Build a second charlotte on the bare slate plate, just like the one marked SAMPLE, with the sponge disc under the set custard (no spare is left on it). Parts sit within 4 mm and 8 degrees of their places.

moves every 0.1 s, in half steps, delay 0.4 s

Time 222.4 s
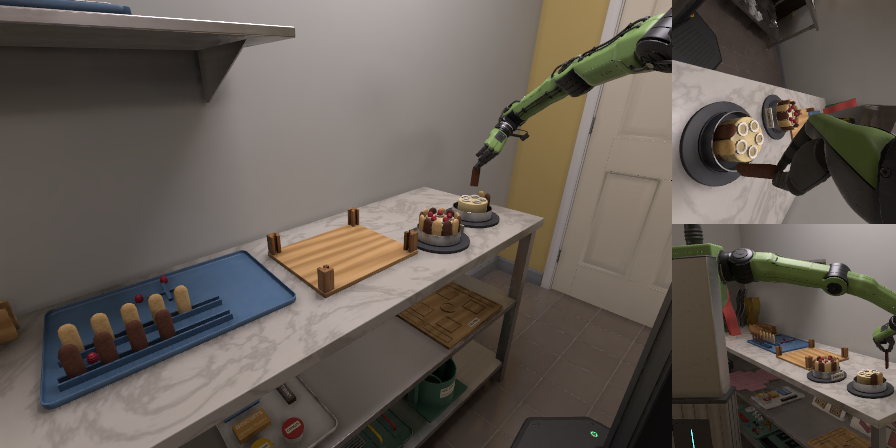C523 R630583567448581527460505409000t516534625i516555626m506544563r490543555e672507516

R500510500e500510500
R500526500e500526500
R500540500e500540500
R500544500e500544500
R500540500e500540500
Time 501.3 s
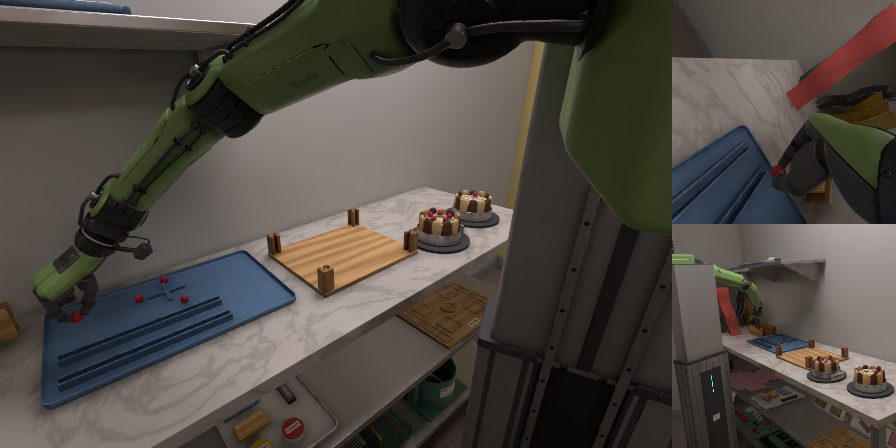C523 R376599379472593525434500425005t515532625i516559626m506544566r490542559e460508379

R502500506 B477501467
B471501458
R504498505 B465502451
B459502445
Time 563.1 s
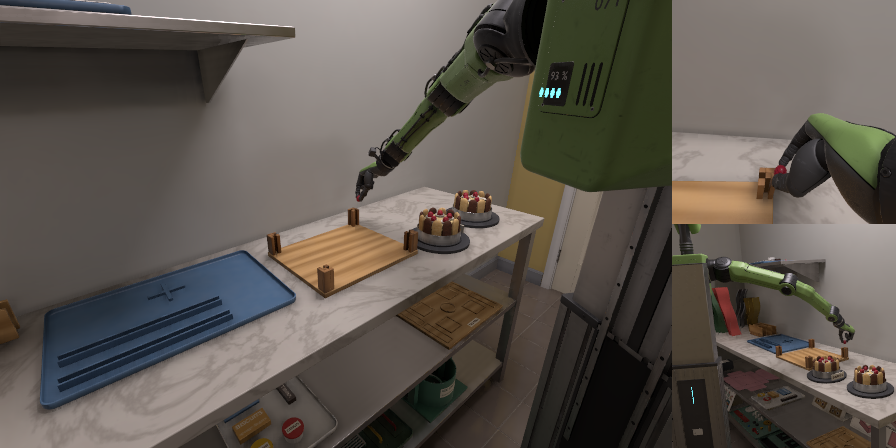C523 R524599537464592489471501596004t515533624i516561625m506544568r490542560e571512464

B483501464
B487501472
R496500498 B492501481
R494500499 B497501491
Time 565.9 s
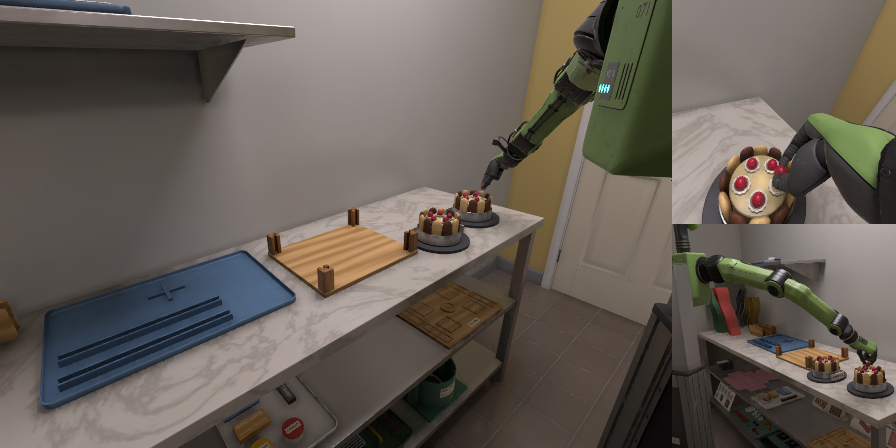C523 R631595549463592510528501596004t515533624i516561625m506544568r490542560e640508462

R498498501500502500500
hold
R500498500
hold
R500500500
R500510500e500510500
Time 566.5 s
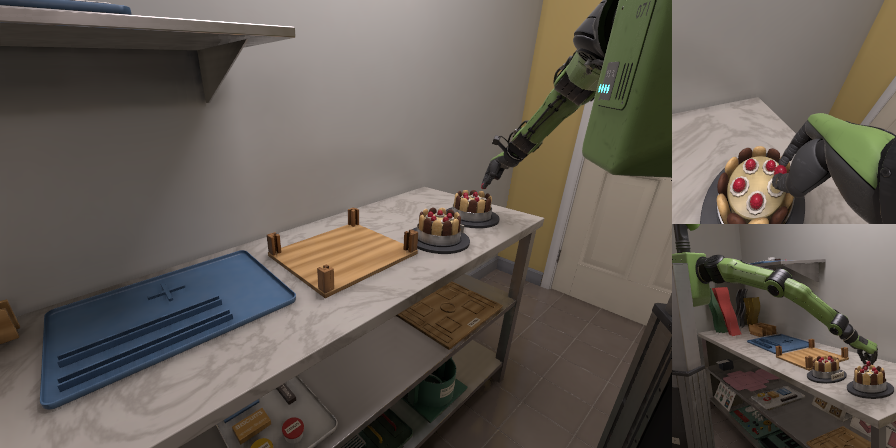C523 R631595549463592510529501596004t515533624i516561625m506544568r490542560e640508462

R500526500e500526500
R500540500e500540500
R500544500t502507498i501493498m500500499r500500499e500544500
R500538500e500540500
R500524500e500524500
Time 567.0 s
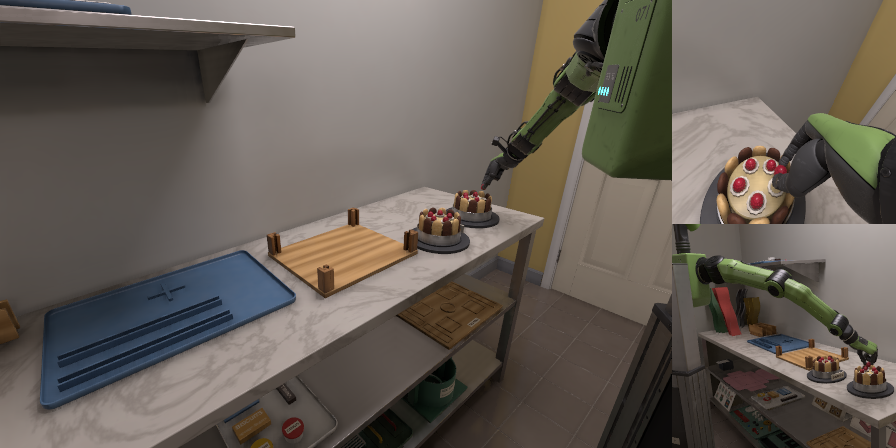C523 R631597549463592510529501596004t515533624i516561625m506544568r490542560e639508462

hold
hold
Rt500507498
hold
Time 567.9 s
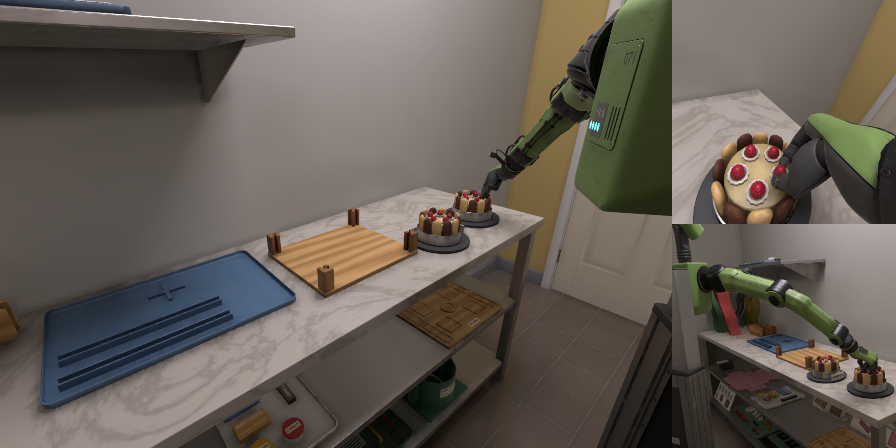C523 R631606549463592510529501596004t516533624i516561625m506544567r490541559e639518462

Rt500497500i500503500
hold
Rt500498500m500500502r500499503
Rt499499500i499501500m500498504r500499505
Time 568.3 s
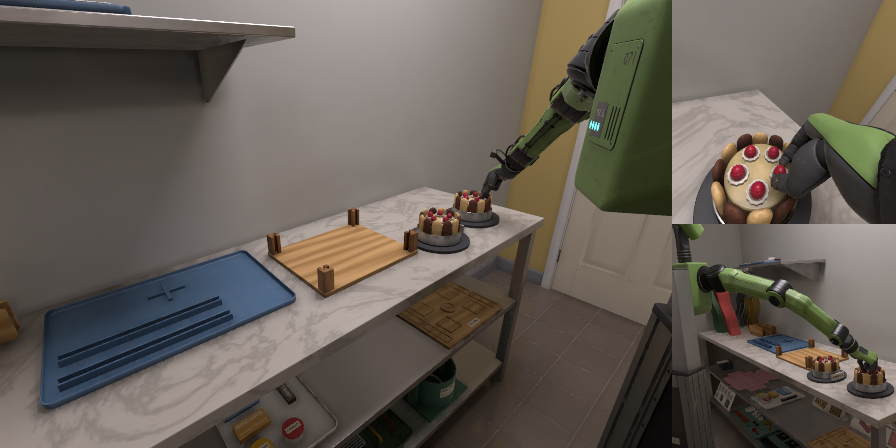C523 R631606550463592510529501596007t517532625i516562626m506544567r490541559e639518462

Rm500499504r500499505
Rm500499504r500500504
Rt499500500
Rm500500502
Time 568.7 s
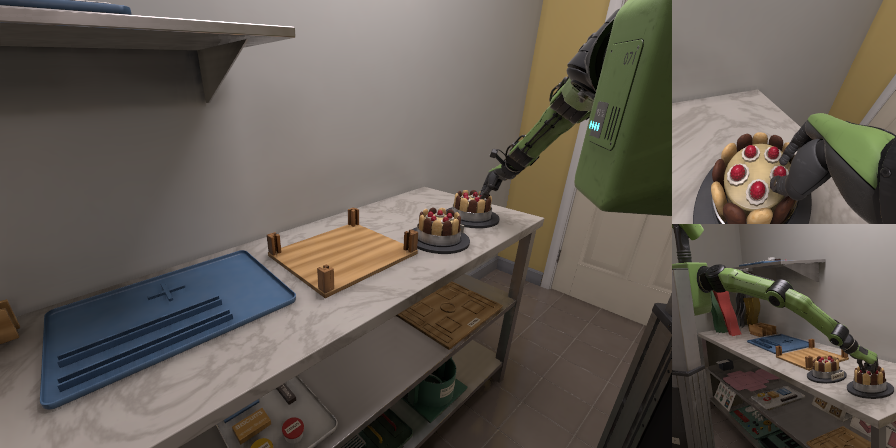C523 R631606550463592510529501596010t517529625i516564626m506544568r490541560e639518462

Rm500501502r500500501
R500494500
R500482500e500482500
R499464498e498466501
R499452498e498452501
R499446496e497448502
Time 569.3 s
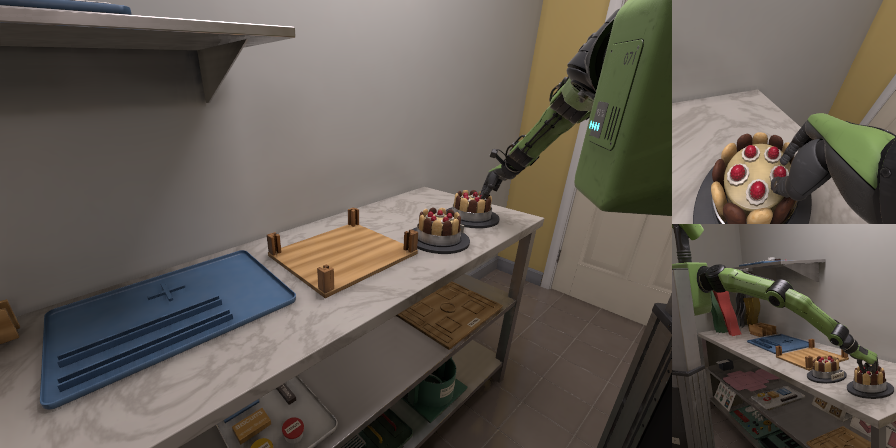C523 R631606550463592510529501596010t515529625i515565626m507543573r490541566e639518462

R500450497e498452501
R500460497e502460499
R500476497e503476498
hold
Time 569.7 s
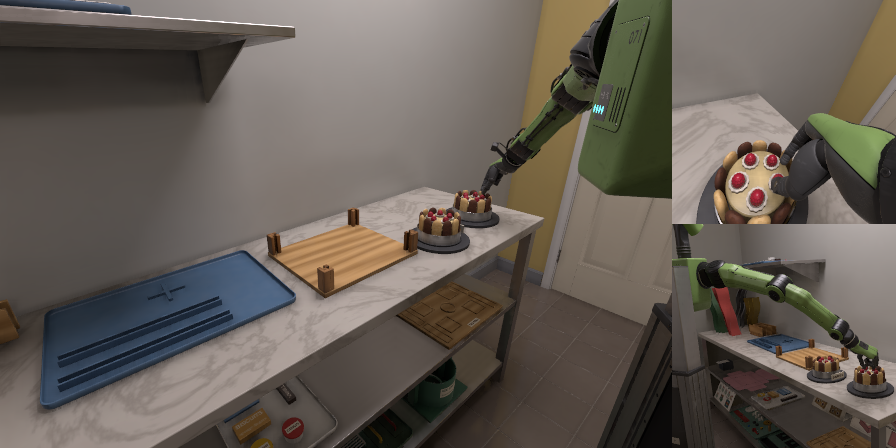C523 R631599550463592510529501596011t515529625i515565626m507543574r490540566e639512462

hold
hold
hold
hold
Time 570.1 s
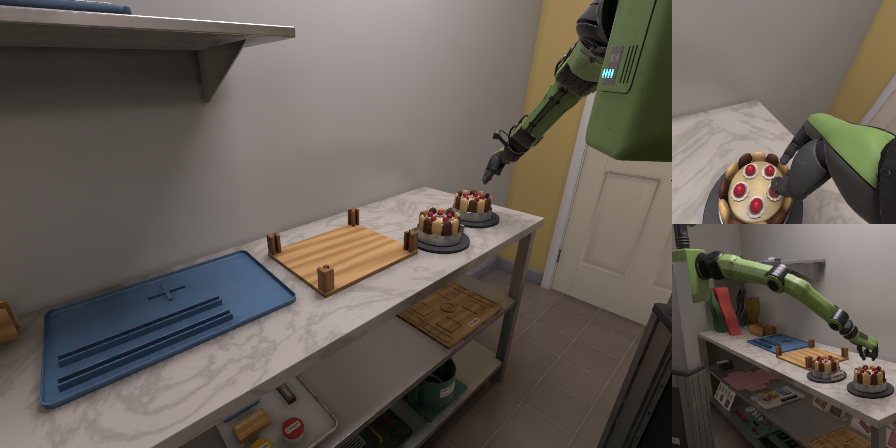C523 R631591549463592510529501596011t515529625i515565626m507543574r490540566e639503462

R508498494496498501500t500493500i500507500
R516498488491494502500t500484500i500516500
R525496480487492506500t500477500i500523500
R533492474483490508500t500473500i500526500
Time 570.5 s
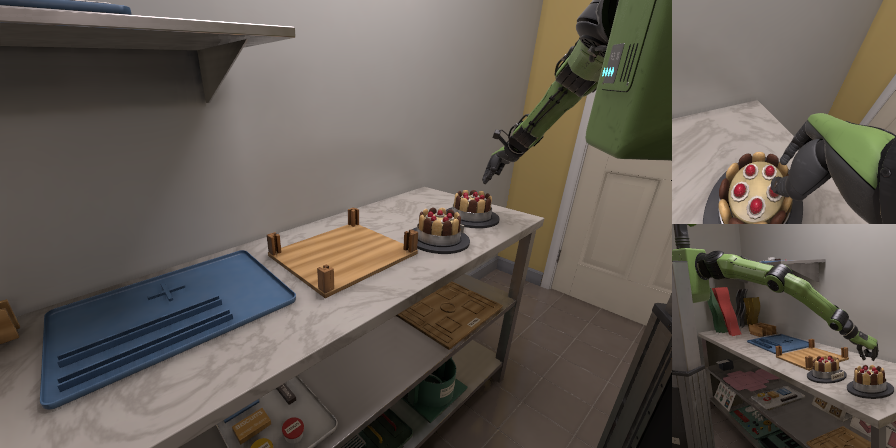C523 R631591550463592510529501596011t515529625i515565626m507543574r490540566e639503462

R539488466479490509500t500475499i500523499
R542482459478488510500t500481498i500517498
R541476455478488510500
R541472452478488510500
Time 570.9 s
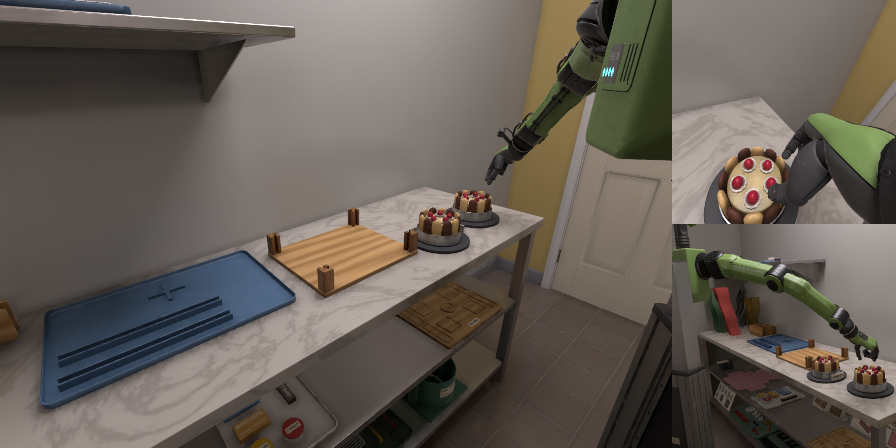C523 R634590547461592504525507597032t515515625i515580626m507544574r490540566e640503462

R540468450478490510500
R537464447478490510500
R532464451479490509500
R525468457483492508500
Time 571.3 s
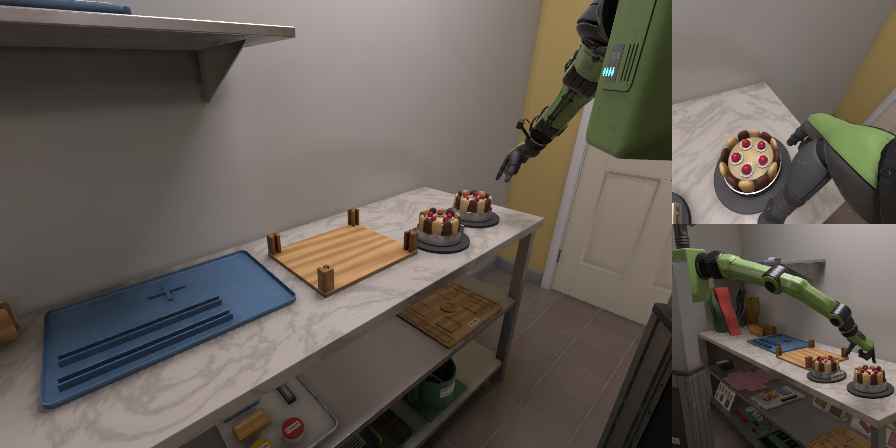C523 R643587538455588486516523596070t515489623i515604624m507544574r490540566e643505460

R516478469488494507500
R509486480493496503500
R504492489
hold
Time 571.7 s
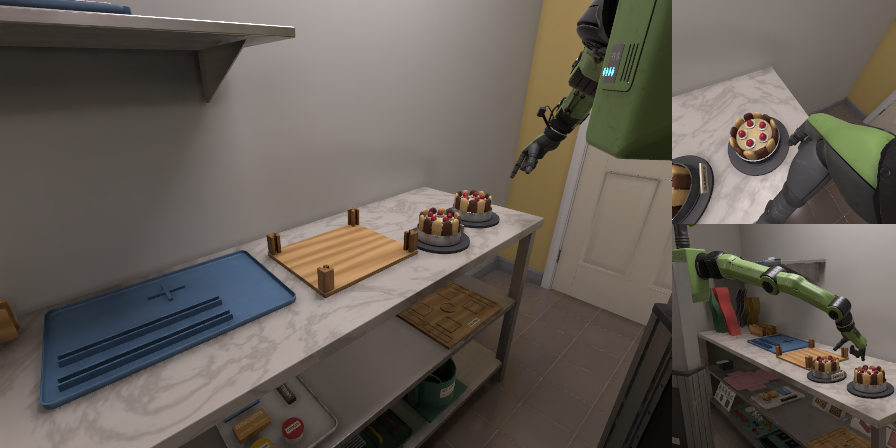C523 R651579527451581469507539592071t515488623i515603624m507544574r490540566e645505458

hold
R499500498500500500500
hold
hold
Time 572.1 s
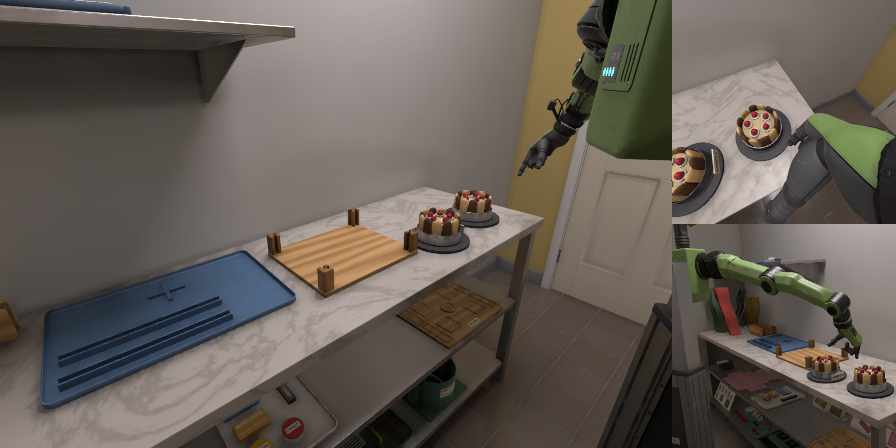C523 R653576523449578463503545589071t515488623i515603624m507544574r490540566e646505458

hold
R500498500
hold
hold
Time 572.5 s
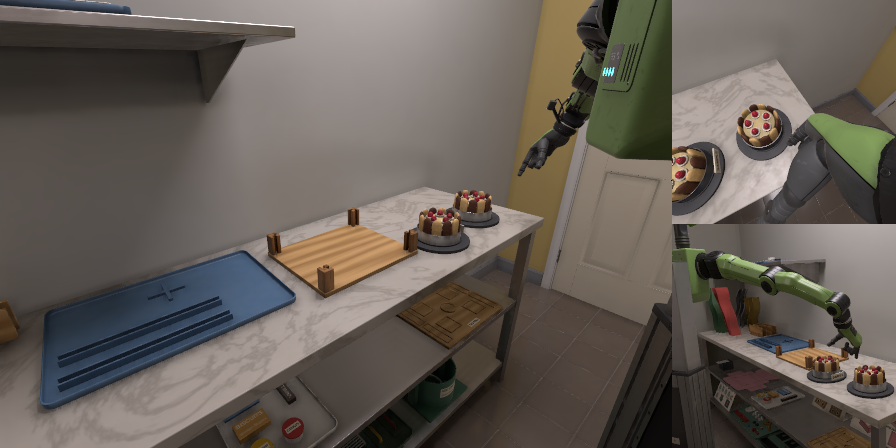C523 R653576522449578463503545589071t515488623i515603624m507544574r490540566e646505458

hold
hold
hold
hold
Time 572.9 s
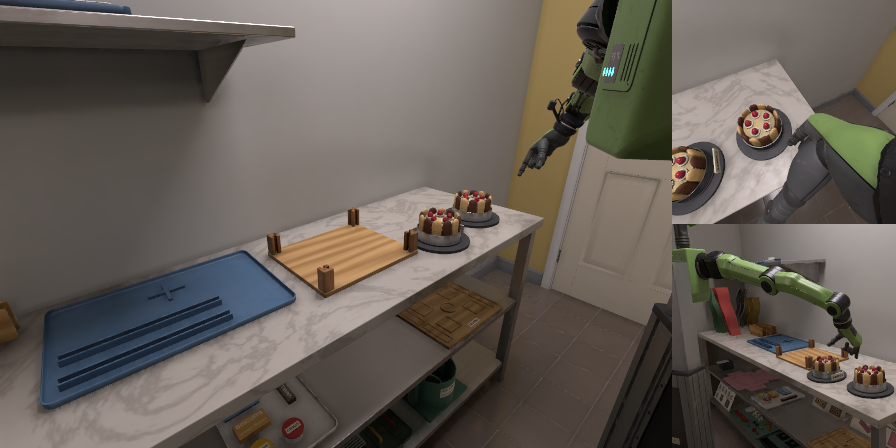C523 R653576522449578463503545589071t515488623i515603624m507544574r490540566e646505458

done
